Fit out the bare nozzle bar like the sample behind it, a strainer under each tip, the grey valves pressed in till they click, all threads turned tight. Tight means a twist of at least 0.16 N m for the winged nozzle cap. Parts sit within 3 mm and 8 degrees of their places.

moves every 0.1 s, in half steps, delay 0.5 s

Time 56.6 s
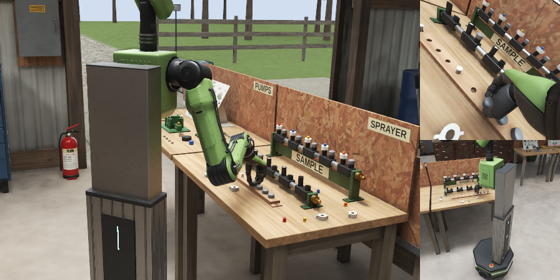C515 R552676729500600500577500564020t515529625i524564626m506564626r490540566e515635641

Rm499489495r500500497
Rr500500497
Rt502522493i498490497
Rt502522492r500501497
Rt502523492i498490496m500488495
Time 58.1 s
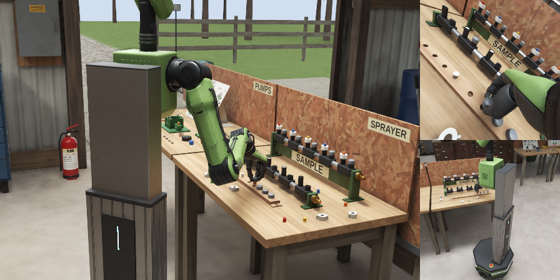C515 R553670730500600500580500560016t515531624i524562625m505563626r490542556e518635646

R548476540500506500500t502527490m500486494
R534490529
R519500515
R507502504i497487495
hold
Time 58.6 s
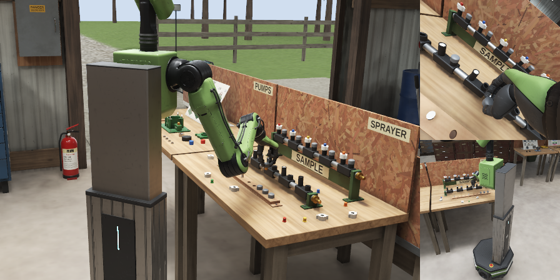C515 R568658745500600500588500547016t516531624i525562625m506563626r490543556e528633668

Rt503528489m498485493
hold
R500500500500500500500
hold
hold
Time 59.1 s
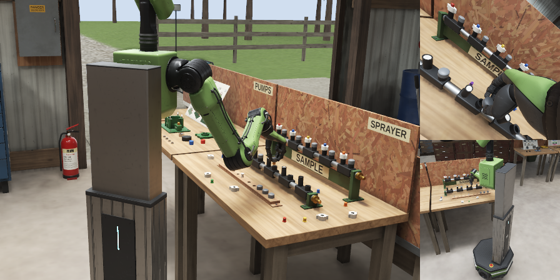C515 R575657751500600500589500545016t516531624i524562625m507563626r490543556e530632673

R504506509500498500500
R508512518500496500500t502525491i498488496m501488495
R504514515500496500500t501520493i498491497m501490496r500501500
R501514506500496500500
R500516500
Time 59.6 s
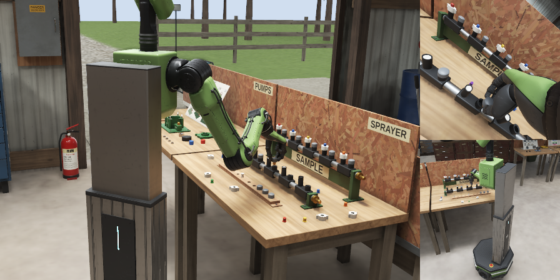C515 R575657750500600500589500545016t516531624i524562625m505562625r490543556e530632672

R500518498
R500520498500498500500t502522492i499490496m500489495
R501524496t502524491i499488496m500487494
R501526496500498500500t502527490i498487496m499486494
R501528494t502528489
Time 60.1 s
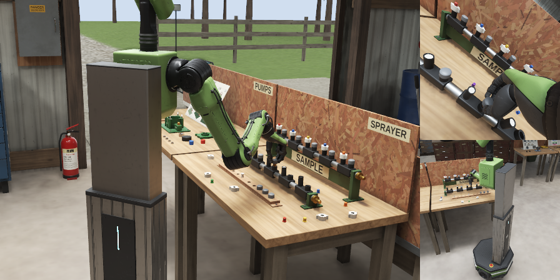C515 R576660753500600500588500548017t515530624i523562625m506563626r490544556e529632674

R502532492
R502536492t503528489m500486494
hold
hold
R504528493495500503500
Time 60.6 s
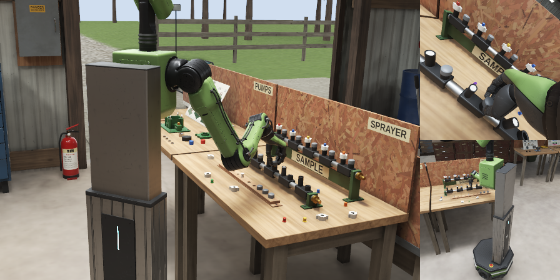C515 R576662753501600502587498550016t515531624i524562625m506563625r490544556e528632673

hold
hold
R503512497
R502500500497502503500t502521493i498490497m500489496
R502498500t500507498i499496499m500496498
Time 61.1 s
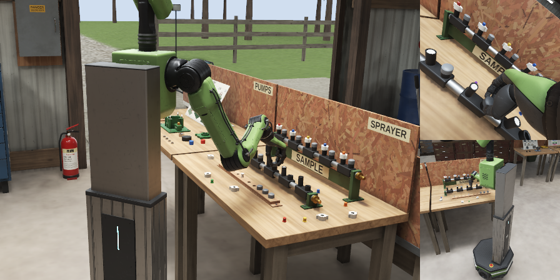C515 R576663753501600502587498550016t516531624i524562625m506563625r490544556e528632672

Rt500499500i500501500m500501500
Rt500498500i500502500m500502500
Rt500498500i500503500m500503500
Rt500497500i500504500m500504500
Rt500496500i500505500m500504500r500498504
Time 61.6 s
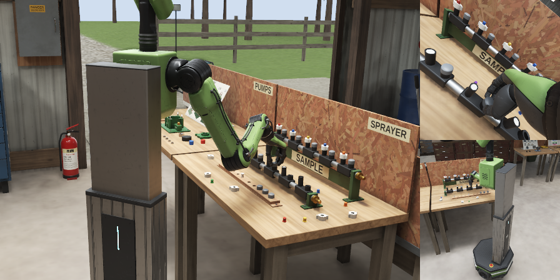C515 R576663753500600500587500549017t515530624i524562625m506563625r490544556e528632673

Rr500497506
Rr500497507
Rr500499505
Rr500500504
hold
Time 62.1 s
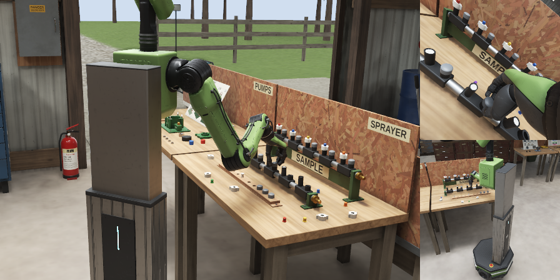C515 R576663753500600500587500549027t515526624i524568626m506568625r490543557e528632673

hold
R500482500500502500500r500500501
R498466501t500504500i500495500m500495500
R485460501
R469466499500496500500t500501500i500499500m500499500
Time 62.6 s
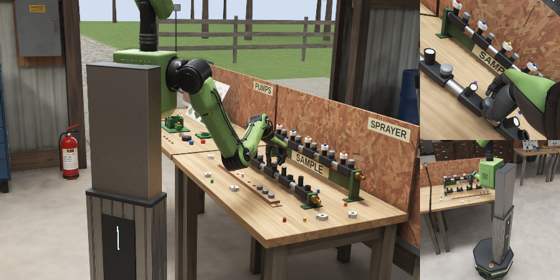C515 R576663753500600500587500549030t515524624i524570626m506569625r490540565e528632673

R446482501500484500500t500508499i499496499m500496499r500500499
R425500502500474500500t499501500i500499500m500499500r500499500
R417516503500468500500t500506499i499495499m500496499r500500499
R417526503498468500500t500498500i500501500m500501500r500500501
R419534503500468502500
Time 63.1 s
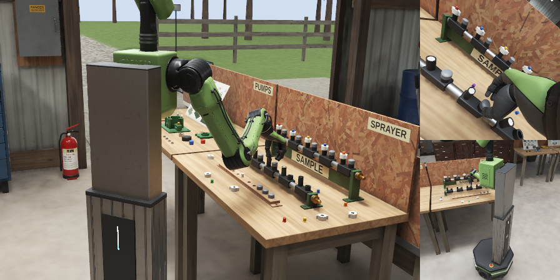C515 R573655753500600500587500549023t516527624i524566626m506565625r490540566e529632674

R421540503500468502500t500497501
R432546502500472500500
R446546503500478500500
R465542502500486500500
R483532502
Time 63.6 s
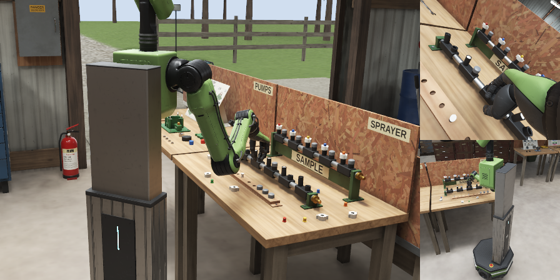C515 R553659753500600500571500570019t515530624i523564625m506564625r490540566e515638670

R494518501500498500500
hold
hold
hold
hold
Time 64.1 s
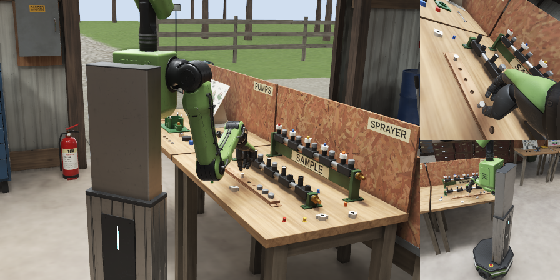C515 R541670754500600500558500582021t515529624i523565625m506565625r490540566e504641666

R499506506500498500500
R498512510
R498520508500498500500
R499524504500498500500
R498522500
R500514500
R500508500
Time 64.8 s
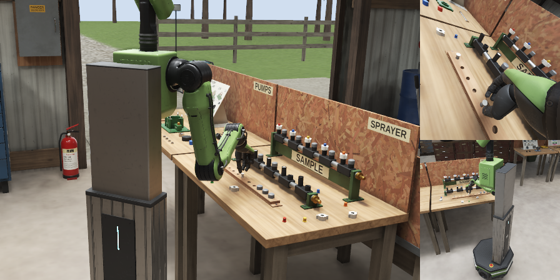C515 R541672754500600500557500582021t515529624i523565625m506565625r490540566e503641667

hold
hold
Rt500505500i500497500m500496500
Rt500506500i500496500
Ri500496500m500495500
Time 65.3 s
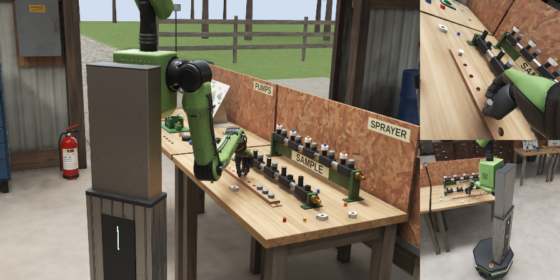C515 R541676755500600500556500583021t515529624i523565625m506565625r490540566e503641667

Rt500505500i500496500m500495500
Rt500505500i500496500m500495500
Rt500505500i500496500m500495500
Rt499500500i500496500m500500499
Ri500495500m500501499
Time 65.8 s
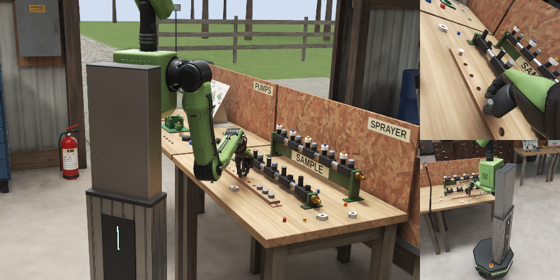C515 R541677755500600500556500583012t515534625i523561625m506561625r490540566e503641667

Ri500495500
hold
Rt501507498i500499499m500498499r500500499
Rr500500497
hold
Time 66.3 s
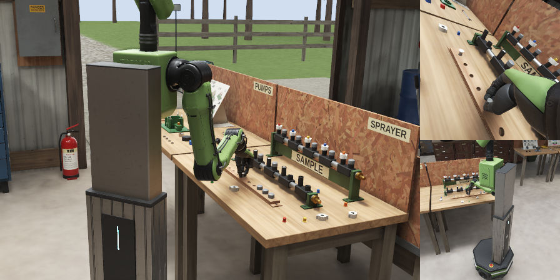C515 R541677755500600500556500583006t515536625i524556626m506558625r490540566e503641667

Rt500504499i499499499r500500497
Rt500504499m500497499r500500497
hold
Rt500505499r500501498
R500498500i500498500r500501498
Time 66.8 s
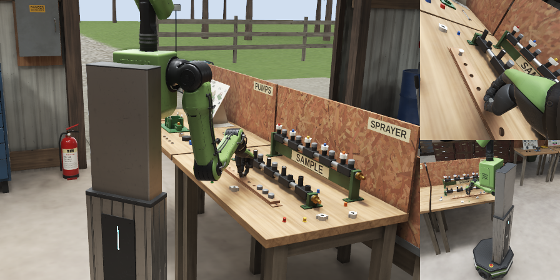C515 R541677755500600500556500583003t515538624i524554625m506559625r490540564e503641667

R500488500m500496499
R500476500
R503466497500504500500
R509462490500508500500r500501499
R522468477500514500500
R533476465500520500500t499506498
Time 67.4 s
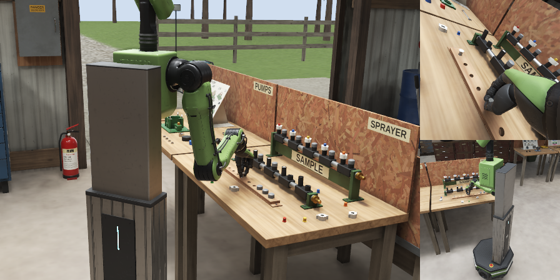C515 R541676755500600500556500583002t515539625i523554625m506559625r490541560e503641667

R531484466500518500500
R522490477500514500500m499496498
R511496488t500506498m499495498r500500499
R505498495
hold
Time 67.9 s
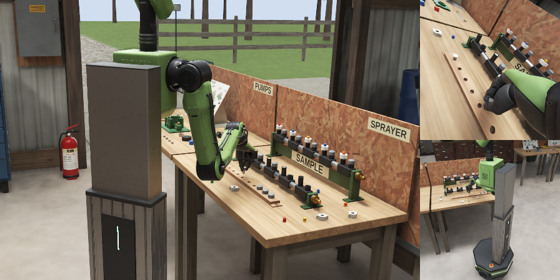C515 R544668752500600500562500578002t515538625i524553625m507558625r490542559e508640664

hold
B500500499
B500500490
B501500474
B502500455
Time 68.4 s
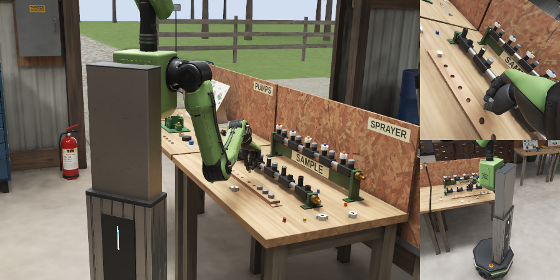C515 R548666747500600500568500573001t515539624i524553625m506558625r490542558e511639661

R500500498 B503500442
B503500434
R500500498 B503500434
B503500441
B502500454
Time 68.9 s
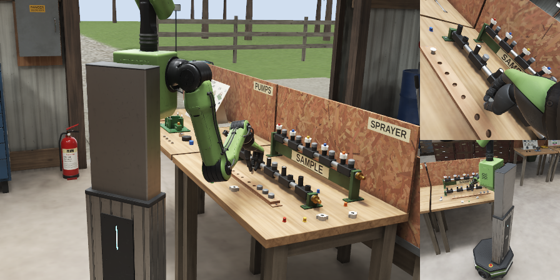C515 R553666740500600500573500568001t515539624i523553625m506558625r490542558e511639657

B501500471
R500500502 B501500488
R499500504
hold
hold
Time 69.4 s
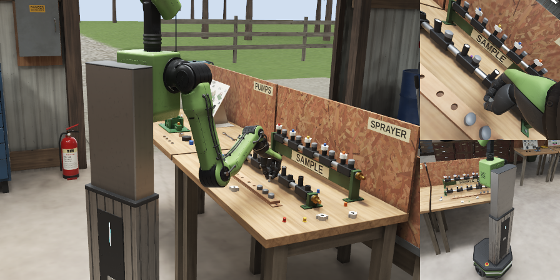C515 R568666716500600500586500551001t515539624i523553625m506558625r490542558e508639644

R500498498
Rt499505498m500495497
hold
hold
hold
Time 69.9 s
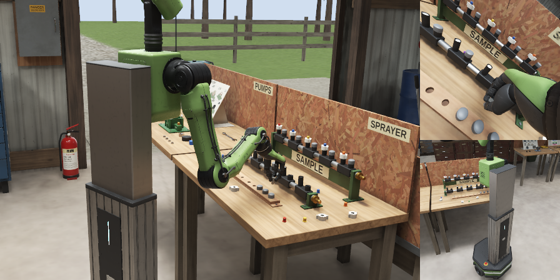C515 R569666714500600500587500549001t515539624i523553625m506558625r490542558e507639643

R514490495500506500500
R530478489500514500500
R547464483500524500500
R561454478500530500500
R566450475500534500500
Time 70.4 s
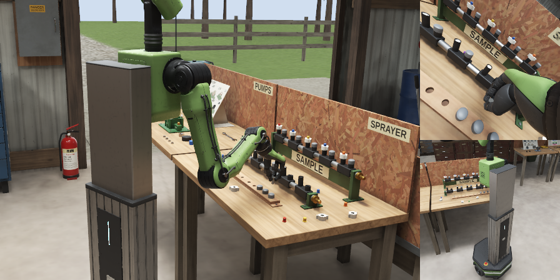C515 R569666714500600500587500549002t515538624i523553625m506558624r490542558e508639643

R566452475500534500500
R564458474500534500500
R561466476498530500500
R545486482498520500500
R528504488500510500500
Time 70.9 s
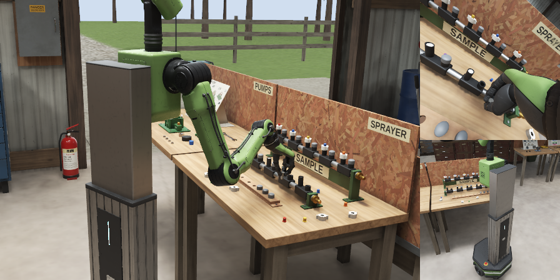C515 R581657709500600500596500529002t515538624i523553625m506558624r490542558e520636644

R512508493500504500500
hold
hold
Rt498506498
hold
